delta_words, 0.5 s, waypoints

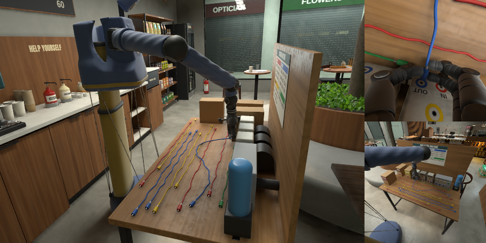R 294 603 1298, 7 100 -2, 10 1 99, 6, tips 0 -15 157, 15 15 159, -15 14 161. Base. Camera 637, -2 34 94, 100 5 0

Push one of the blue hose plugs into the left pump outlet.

R right 15 near 6 tipaway 0 close 6t500513492i500489494m500486492 B500500500
